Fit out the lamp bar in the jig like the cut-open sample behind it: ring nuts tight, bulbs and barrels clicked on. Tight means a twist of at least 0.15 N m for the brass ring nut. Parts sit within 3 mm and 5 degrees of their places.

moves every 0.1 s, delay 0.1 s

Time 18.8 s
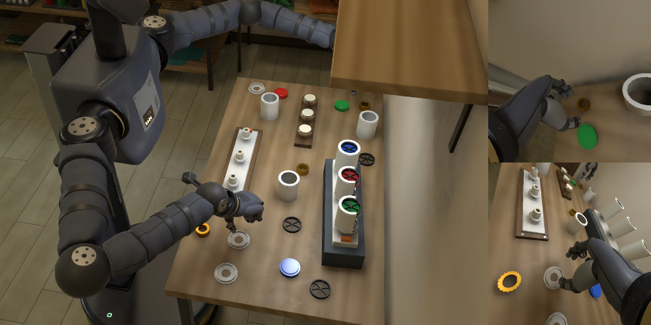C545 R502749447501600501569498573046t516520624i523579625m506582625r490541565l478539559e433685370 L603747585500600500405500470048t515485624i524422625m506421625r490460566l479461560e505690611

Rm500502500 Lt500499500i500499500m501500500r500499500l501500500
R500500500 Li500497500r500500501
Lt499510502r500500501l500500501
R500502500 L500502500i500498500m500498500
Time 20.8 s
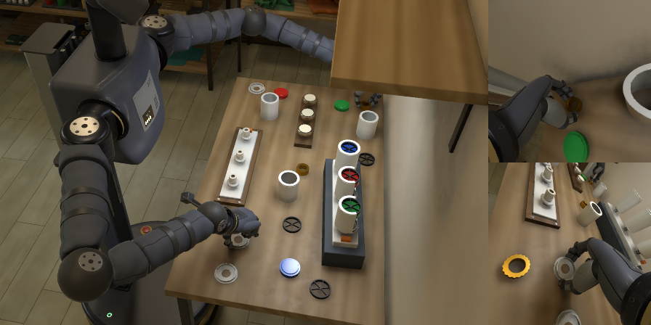C545 R500762445501600500566500575047t515515624i524577625m506576625r490541562l479539556e434689371 L605760585500600501405500468029t515474623i524429625m506431624r490460562l479461556e508695606

R500487504501498500500t501514499l500501498 Li499508499r500500497l500500498
R500481510501495499500t501514498i500492498m500493498r500501498l500501498e504490500 L500500500
R498480518500492499500t501515497i499491498r500501498l500501498e511491502 Li499507499m500503499r500499498l500499498
R497478528500488500500e521493505
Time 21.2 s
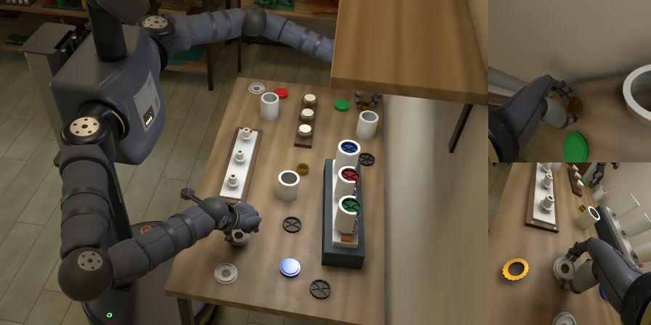C545 R500757447501600501563499578046t515516624i524577626m506576625r490541559l479540553e435687371 L606760585500600501405500468029t515475624i524430625m506432624r491460558l479461553e508695606

R497476536500484500500t501516498i499492499r499501498l500501498e529493507
R497474541501482500500e535490511 Lt501488497r499499499l500499499e500499500
R496473543501481500500
R495473543500481501500
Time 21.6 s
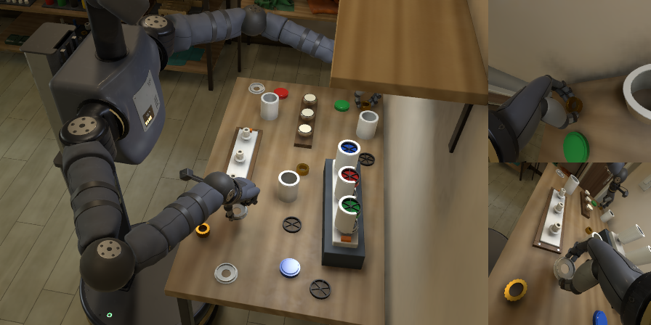C545 R499747462501600501544498590046t515516624i524576625m506576625r490542557l478542551e446683374 L605760585500600501405500468029t515475624i524430625m506432624r490459557l479459552e508695606

R496473542500481501500 Lm500504499r500498499l500499499
R497474542500482500500r500501499
R496476540501483500500e536487525
R497480533501486500500
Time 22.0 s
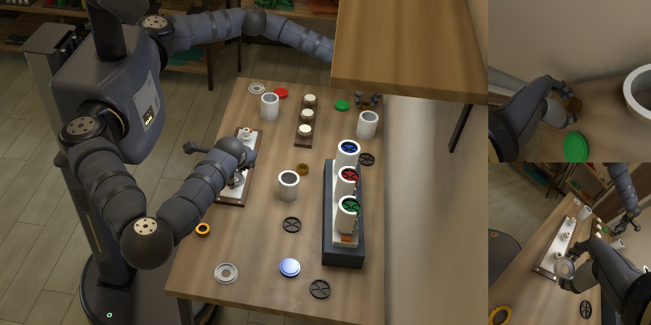C545 R497736480500600501518499598045t515516625i524576625m506576625r490542556l478542551e463678383 L605760585500600501405500468029t515474624i524430625m506432624r490457556l478458551e508694606

R498485523500490500500
R499492512500494500500
hold
hold
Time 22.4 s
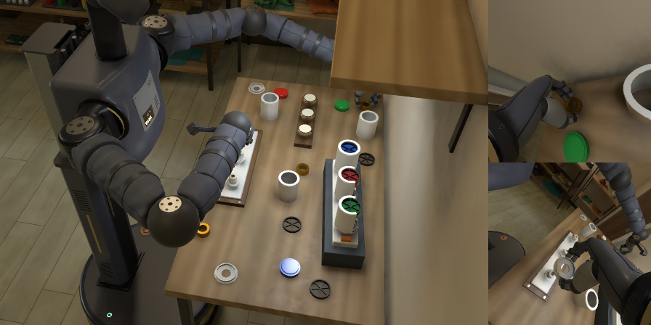C545 R496729490500600501502499600045t515516625i524577625m506576625r490543556l478542551e472675391 L605760586500600501405500468029t515474624i524430625m506432625r490457556l478458551e508694606

hold
R500512499
R501525498
R501532498
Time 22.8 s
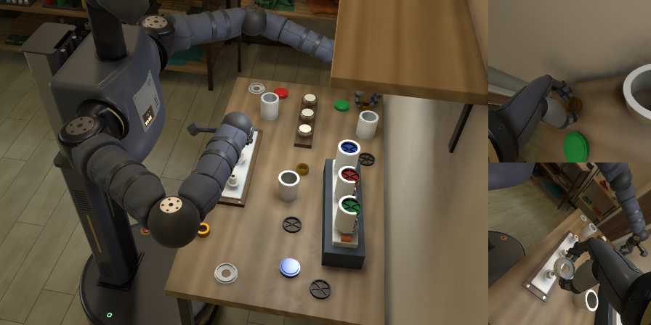C545 R496731490500600501501499600045t515516625i524577625m506576625r490543556l478542551e472676391 L605760586500600501405500468029t515474624i524430625m506432625r490457556l478458551e508694606

R500532499
R499525500e502509501
R500517500
R500510500
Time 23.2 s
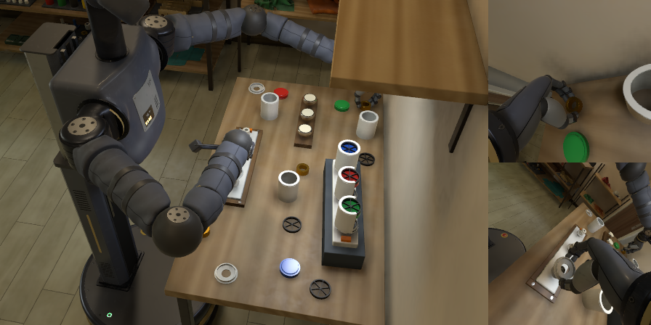C545 R496744490500600501502499600045t515516625i524577625m506576625r490543556l478542551e473682391 L605760585500600501405500468029t515474624i524430625m506432625r490457556l478458551e508694606

R500507500
R500503500
R500502500
hold
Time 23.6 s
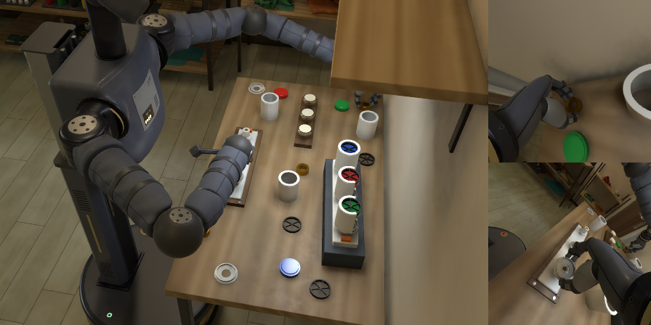C545 R496747490500600501501499600045t515516625i524576625m506576625r490543556l478542551e474684391 L605760585500600501405500468029t515474624i524430625m506432625r490457556l478458551e508694606

hold
hold
R500501500 L499492499
R500502500 L497484498500501500500
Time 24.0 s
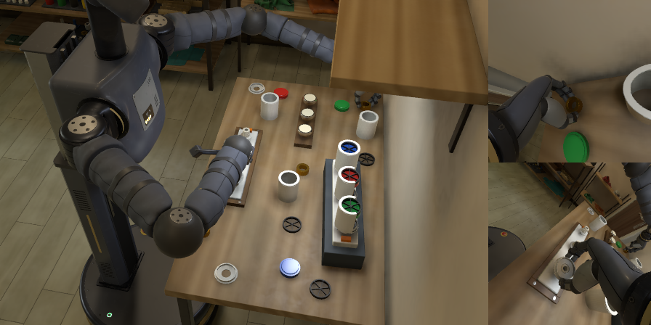C545 R496747490500600501502499600045t515516625i524577625m506576625r490543556l478542551e474684391 L605760585500600501405500468029t515474624i524430625m506432625r490457556l478458551e508694606

R500506500 L494483494500502500500
R499510500 L488488490500503500500
R499511500 L479491483500505500500
R500509500t500512498i500494499m500494499 L471492475500507500500
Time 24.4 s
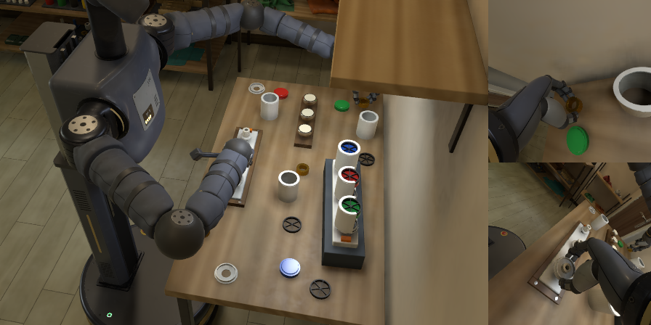C545 R496751490500600501502499600045t515516625i524577625m506576625r490543556l478542551e474685391 L602754582500600501404500471029t515474624i524430625m506432625r490457556l478458551e507691609

R500505500t500504500i500498500m500498500 L464491469500508500500
R499502500t500499500i500501500m500501500 L460491466499509501500
Rt500498500i500502500m500502500 L459490465499509501500
R500498499t500497500i500503500m500504500 L459491465500509501500
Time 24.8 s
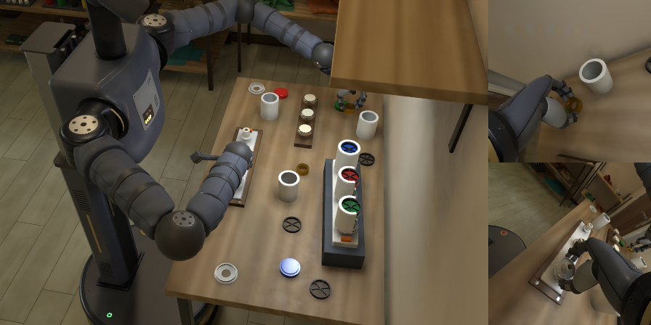C545 R496753490500600501502499600048t515514625i524578625m506577625r490543556l478542551e474687392 L586751569500600500401500483029t515474624i524430625m506432625r490457556l478458551e501690616

R500491499t500496500i500504500m500504500 L459491465500509500500
R500484498t500494500i500506500m500506500r500498504l500498504 L459491465500510500500
R499484494500498500500t500496500r500499504l500499503 L458491464500510501500e499496502
R499487489500497500500m500504500r500498507l501498506e492493493 L458491465500509501500i499508498e502493499
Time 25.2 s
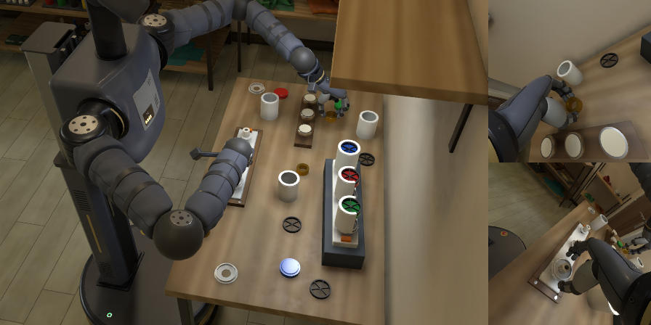C545 R496748489500600501501499600058t515510625i524583625m506583625r490542558l478540553e473685391 L569747553501600501400501497029t515474624i524430625m506432625r490457556l478458551e498689619

R499489483500496500500t500499500i500502500l501500503 L459492465500509501500
R499491476500495500500r500500503l500500503 L459492464500509501500
R498495467500493500500m500501500r500500502l500500502 L459493464499509501500
R498500459500491500500r500500502 L458493464500510501500
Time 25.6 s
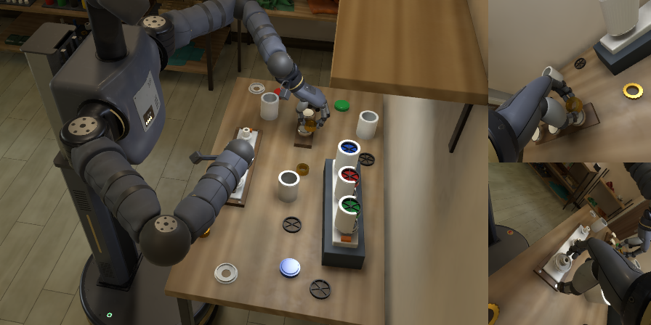C545 R495744481500600501494499600063t514508625i524586625m506585625r490541563l478540557e468684386 L551743538500600501401500510029t514474624i524430625m506432625r490457556l478458551e500688618

R498503455500490500500r500500502 L458493464500510501500
R497505454500490501500l501500501e471503484 L459492464500509500500e516496480
R498505454500490501500r500500501e473501487 L459493465500509500500e518496475
R498505454500490500500e474502489 L459493465500510501500e519496472
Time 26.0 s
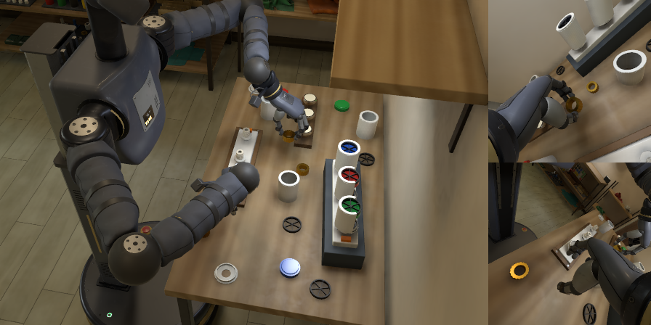C545 R495745461500600502480498598063t514508625i524586625m506586625r490541565l479540559e455686378 L534740523500600501403500524029t514474624i524430625m506432625r490457556l478458551e505687611

R498506454499490500500e478503491 L459493465500510501500
R498506453499490500500e479501492 L459493464500509500500
R498506453500490500500e482501494 L459493464500509500500
R498505454500491500500e484500495 L459492465499509501500
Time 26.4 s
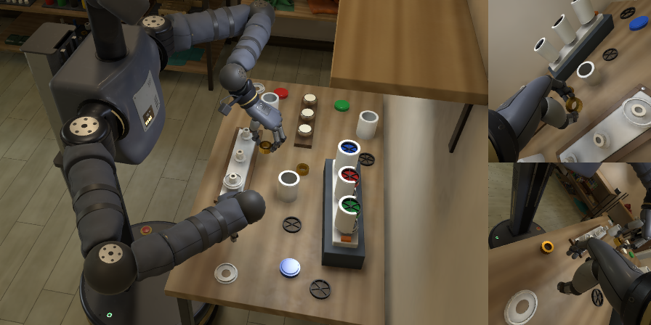C545 R494747441500600502466498594063t514508625i524586625m506586625r490541566l479540559e445687374 L516738508500600501407500537029t514474624i524430625m506432625r490457556l478458551e514686597

R497505457499491500500e489500497 L459493466499509501500
R497505461499491500500 L462494468500509500500
R498504469499493500500 L470495475500507500500
R499503479500496501500 L479496482500505501500
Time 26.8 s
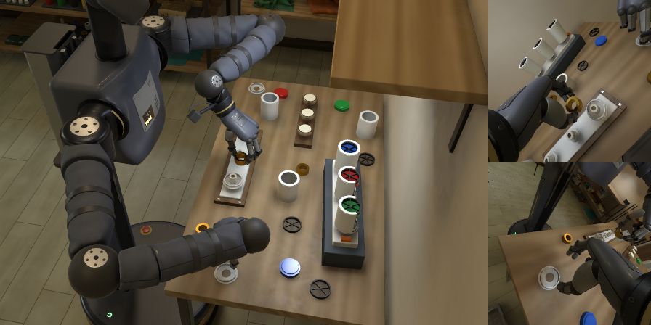C545 R493750424499600502454498589063t514508625i524586625m506586625r490540566l479540559e438687372 L500735493500600501413500549029t514474624i524430625m506432625r490457556l478458551e520685577

R500501490 L489498491
R500500498499499500500
hold
R500499501
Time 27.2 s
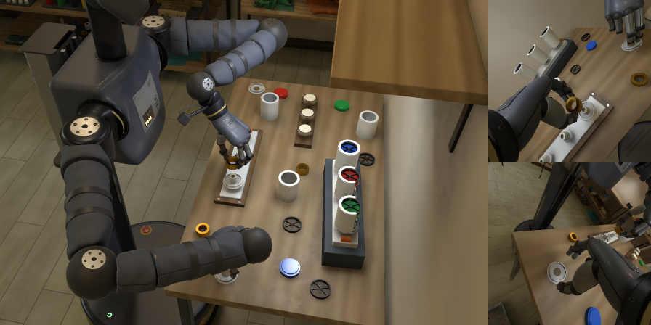C545 R493750420499600502452498588063t514508625i524586625m506586625r490540566l479540559e438688372 L495734490499600501414499552029t514474624i524430625m506432625r490457556l478458551e521685569

hold
hold
R500512500 L499509501
R500523501 L499519503
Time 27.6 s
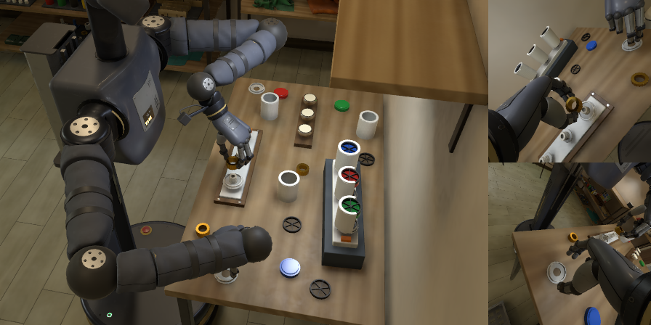C545 R493750420499600501452498588063t514508625i524586625m506586625r490540566l479540559e438687372 L496734490499600500414499552029t514474624i524430625m506432625r490457556l478458551e521685569

R500526501 L499522502
R501521500500501500500 L500520501e499509500
R500514500 L500517500
R500507500t501503500i500495500m500496500 L500513500
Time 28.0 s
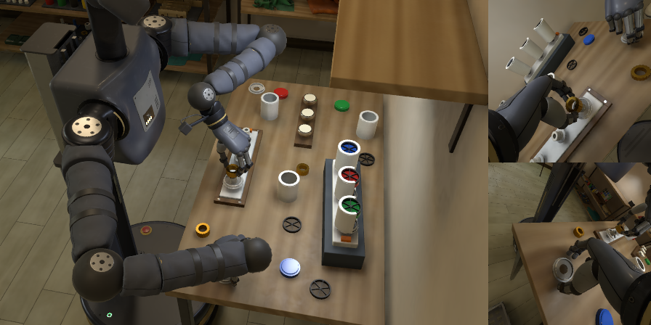C545 R493760420499600501452498588063t514508625i524586625m506586625r490540566l479540559e439691372 L495743491499600501414499552029t514474624i524430625m506432625r490457556l478458551e521690569

R500503500t501511500i500488500m500488500 L499511500
R500502500m500488500 L500510501
Rt500511500i500495500m500495500 L500508500
Rt500501500 L500505500500504499500
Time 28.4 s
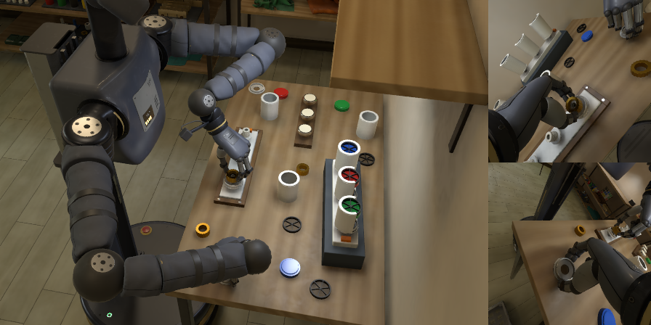C545 R493761420499600501452499588049t515512625i524576625m506575625r490540566l479540559e439691372 L495748491499600500414499552029t514474624i524430625m506432625r490457556l478458551e521694570

Rt500506499i499497499m500498499r500500499l500500499 L500503500500523500500
Rt501511498i499494499m500494498r500500497l500500497 L500501500500544501500e494481545
R499502501t501514498i499493499 L500500501500552501500
Rt501516498i499492499m500493499r500500497 L499500501500551500500e493473535
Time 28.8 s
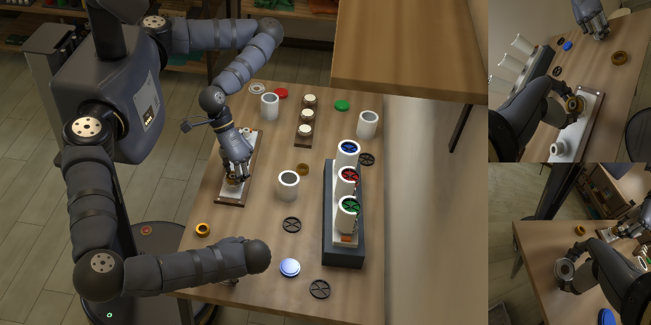C545 R493762420499600501452499588047t515513624i524575625m506575624r490540564l479540557e439691372 L495749490500600501443499582028t515474624i524430625m506432625r490457556l478458551e520691579

Rr500500497l501501498 L499500501499535500500t502489498i499510498
Ri499492499l501501498 L499499501499515501500
Rr500500497l501501498
Rl500500498 L499500501
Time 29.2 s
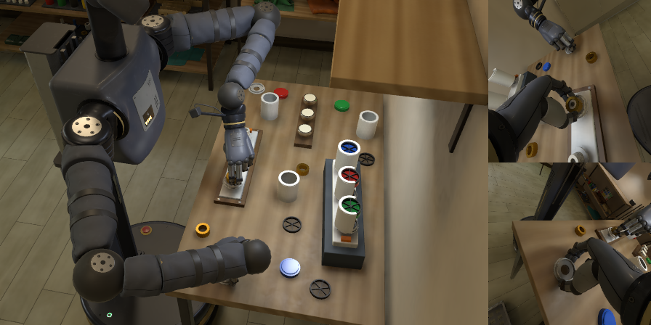C545 R493762420499600501452499588046t515513624i524574625m506574625r490540561l479541555e439691372 L495749490500600500481500598029t515474624i524429625m506431625r490457556l478458551e517683589

Rr500501497l500500498 Lt502491498i498509498m500504499
L498500499499502500500t501496499i499504499m500502499
Rt502516498r500501498l500501498 L498499498496505499500t500501500i500499500m500499500
L498499496495506499500t500501500i501498500m500498500
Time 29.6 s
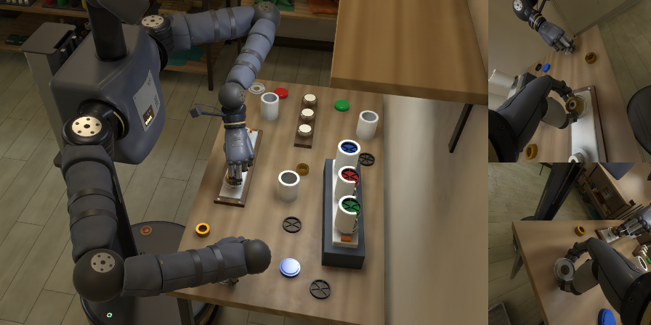C545 R493762420499600501452499588046t515513624i524574625m506574625r490541558l479541552e439691372 L495749490500600499483501599030t514475624i523430625m506431625r490457556l478458551e517683589

Rr500501498 L498498495494507499500t500502500i501496500m500496500
L506499492496505500500t501502500i500495500m500496500
L517500490498502500500t501502500i500497500m500496500r500501502l500501501
L519500483t501500499r500502506l501502505
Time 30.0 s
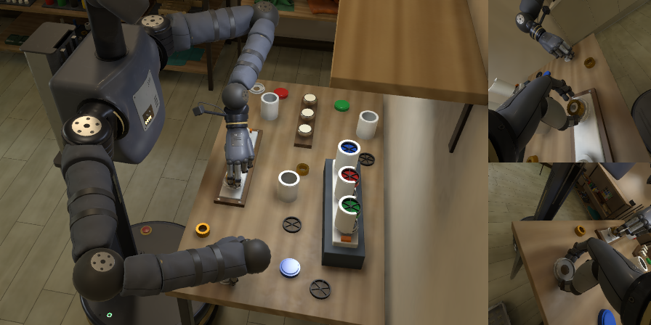C545 R493762420499600501452499588046t515513624i524574625m506574625r490542556l478542551e439691372 L497749488501600492491508599042t515483625i524425625m506427625r490457556l478458551e517684591

L513500477r500501505l500502504
L499500475t501496499r500501503l501502504e508501475
L486500478r500500502l500501504e507503474
L477500489t504496500r500500502l501501504
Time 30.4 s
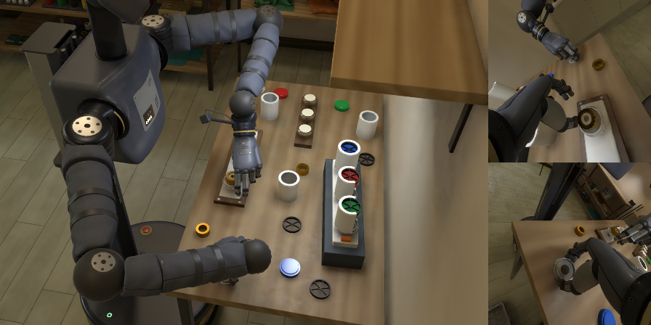C545 R493762420499600501452499588045t515514624i524574625m506574625r490542556l478542551e439691372 L500749479501600492492508599043t512483624i524425625m506425625r490459561l478461556e519683584

L473501502r500500502l500500503
L478501515t505502501r500500502
L488502524t504506502r500500502
L503502525t501508502
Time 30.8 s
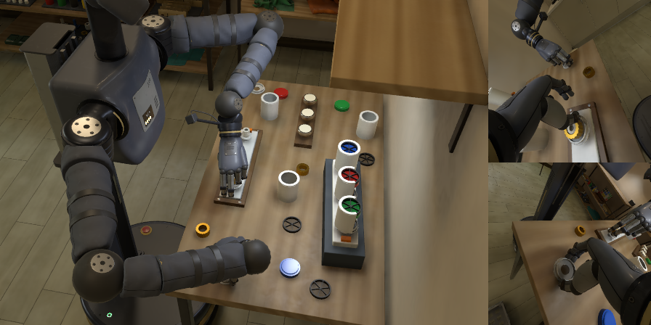C545 R493762420499600501452499588045t515514624i524574625m506574625r490542556l478542551e439691372 L491749480501600491492509599035t518475623i524425625m506425625r490459564l478461559e520686581

L516502522t499509501r500501501
L524501511t497507500r500501501
L527501498t494504500
L521500485t494500500r500500501e504492487
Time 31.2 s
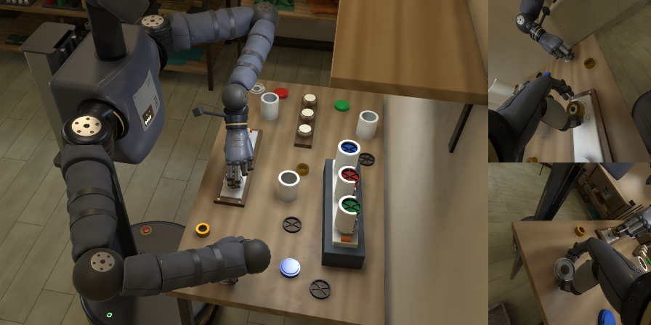C545 R493762420499600501452499588045t515514624i524574625m506574625r490542556l478542551e439691372 L497749488501600491491509599047t520487625i524425625m506425625r490460565l478461559e517685591

L511500476t495496500e508495477
L497500475t497493500e507501472
L485500479t500492500
L477501490t503492500
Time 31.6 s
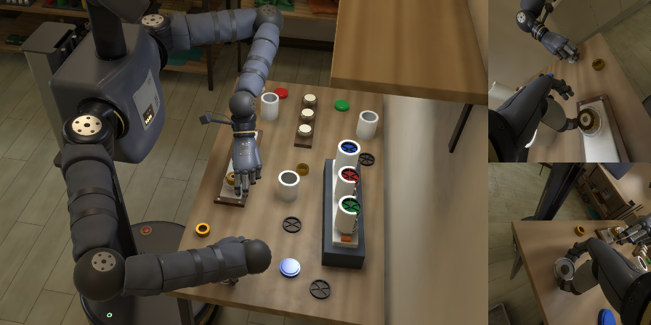C545 R493762420499600501452499588045t516514624i524574625m506574625r490542556l478542551e440691372 L500749479501600492492508599046t509486624i524425625m506425625r490460566l478461559e519683583

L473500502t506495500
L478501516t507500500
L489502525t507506501
L504502525t504508501
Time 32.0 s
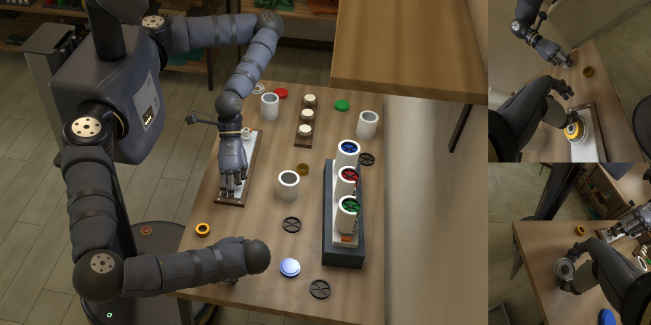C545 R493762420499600501452499588045t515514624i524574625m506574625r490542556l478542551e439691372 L491749481501600491492509599033t516473623i524425625m506425625r490460566l478461559e520686581

L517502521t500510501
L517501513t497509500
Lt493505500
Lt493501500
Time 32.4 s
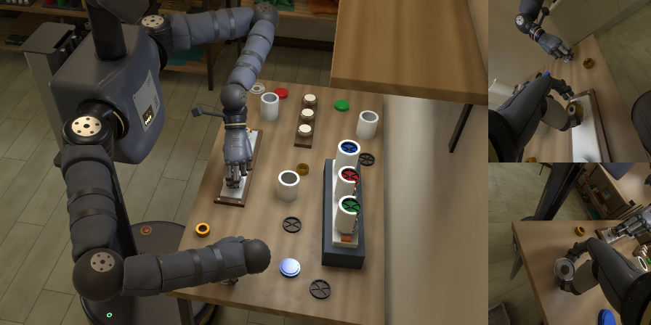C545 R493762420499600501452499588045t515514624i524574625m506574625r490542556l478542551e439691372 L495749488501600491491509599045t520485624i524425625m506425625r490460566l478461559e517685591

Lt495499500
L501500500t497497500
L509500497500496500500t498496500
L519501493500490500500t499496500e502500493
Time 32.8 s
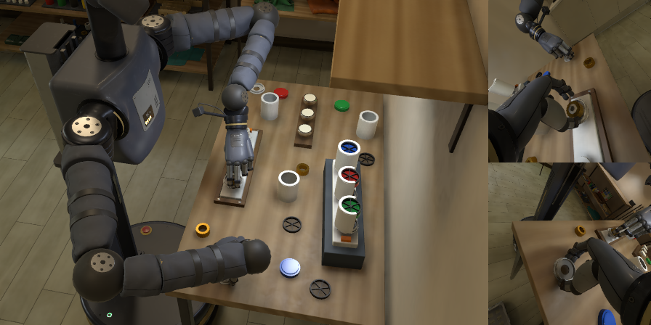C545 R493762420499600501452499588045t515514624i524574625m506574625r490542556l478542551e439691372 L496749488501600492491508599046t514486624i524425625m506425625r490460566l478461559e517685591

Re501498500 L519501485500491500500t500495500e504501485
L511500477t501494500
L498500476500499500500t503494500
L485501480t504495500
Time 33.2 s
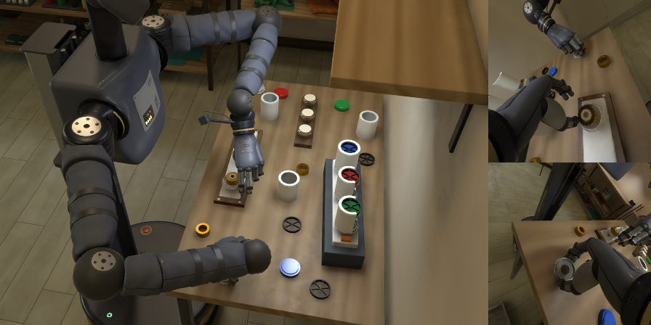C545 R493762420499600501452499588045t515514624i524574625m506574625r490542556l478542551e440690372 L502750481502600492481508598042t511482624i524425625m506425625r490460566l478461559e518685586

L477501490t505498500
L474500502t506501500
L479501515t504504500
L488501524t503507501
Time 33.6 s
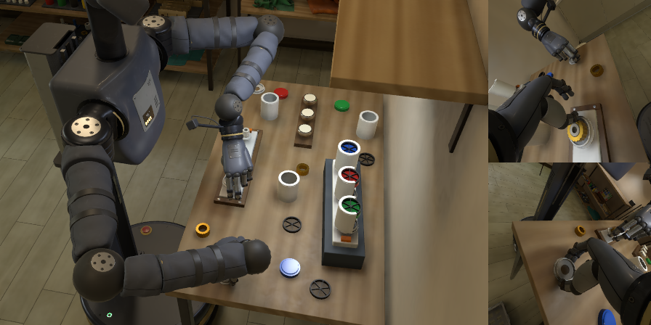C545 R493762420499600501452498588045t515514624i524574625m506574625r490542556l478542551e440690372 L494749478502600492481508598034t516474623i524425625m506425625r490460566l478461559e520688579

L501501525t501509501
L514502521t497511501
L515501514t495508501e494491518
L510501506t492505500
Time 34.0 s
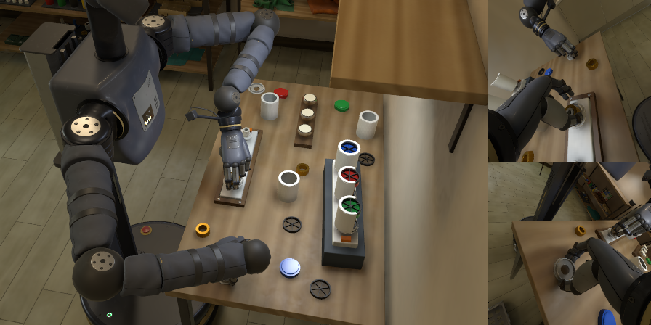C545 R493762420499600501452499588045t515514624i524574625m506574625r490542556l478542551e440690372 L494750487502600492481509598043t522482624i524425625m506425625r490460566l478461559e517688588

Lt493502500
Lt495499500
Lt497498500
L490500496500504500500t498497500
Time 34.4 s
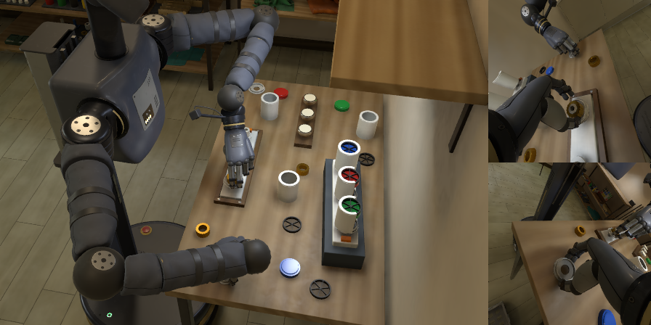C545 R493762420499600501452499588045t515514624i524574625m506574625r490542556l478542551e440690372 L496750488502600492481508598047t513486625i524425625m506425625r490460566l478461559e517687590

L477500489500510500500t500496500
L481500480500510500500t502495500
Rt500515498m500493498r499501500 L498500473t503494500
L507500486t500493499
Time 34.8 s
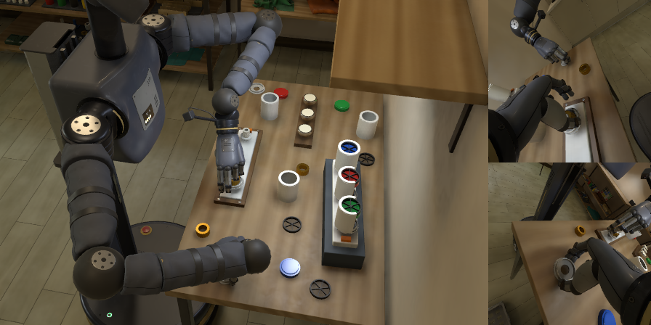C545 R493762420499600501452499588045t515514624i524574625m506574625r490542556l478542551e440690372 L489750482501600492492508599047t516487625i524425625m506425625r490460566l478461559e519687584

L506500509t496492499
L510500523t494496499e494492526
L519500523t492500500
L520500514t489502500
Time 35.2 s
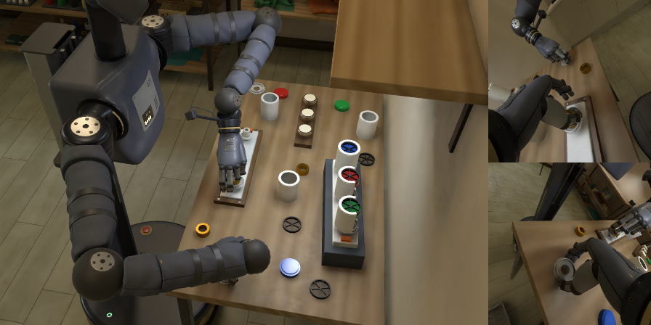C545 R493762420499600501452499588045t514514624i524574625m506574625r490543556l478542551e440690372 L491750486501600492492508599039t523479624i524425625m506425625r490460566l478461559e518686586

L513500504t488498499
L505501499500500500500t492497499
Lt495496499
Lt498496499
